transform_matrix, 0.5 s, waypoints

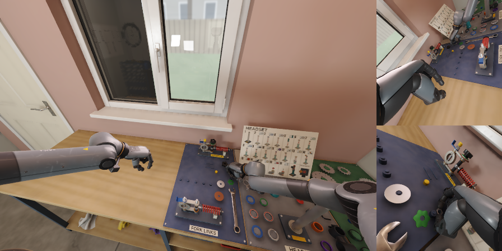R 642 -192 -1, 0 1 -100, 85 53 1, 4, tips 17 31 107, 25 59 109, 6 44 69, -13 40 61. L 469 267 231, 0 -1 -100, -73 68 -1, 3, tips 17 -32 123, 25 -60 125, 6 -44 75, -13 -40 66. Base. Camera 137 13 729, 81 12 -58, 15 -99 0
right matrix: -0.534 0.846 0.001 0.642 0.846 0.534 0.010 -0.192 0.008 0.006 -1.000 -0.001; gripper: 0.004; thumb: 0.017 0.031 0.107; index: 0.025 0.059 0.109; middle: 0.006 0.044 0.069; ring: -0.013 0.040 0.061
left matrix: -0.682 -0.731 0.004 0.469 -0.731 0.682 -0.009 0.267 0.003 -0.009 -1.000 0.231; gripper: 0.003; thumb: 0.017 -0.032 0.123; index: 0.025 -0.060 0.125; middle: 0.006 -0.044 0.075; ring: -0.013 -0.040 0.066
base: 0.000 0.000 0.000

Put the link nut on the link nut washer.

right matrix: -0.536 0.844 0.003 0.594 0.844 0.536 0.011 -0.138 0.008 0.008 -1.000 0.059; gripper: 0.000; thumb: 0.017 0.035 0.106; index: 0.025 0.056 0.107; middle: 0.006 0.044 0.064; ring: -0.013 0.041 0.058
left matrix: -0.686 -0.728 0.002 0.469 -0.728 0.686 -0.006 0.267 0.003 -0.006 -1.000 0.232; gripper: 0.004; thumb: 0.017 -0.033 0.123
base: 0.000 0.000 -0.001
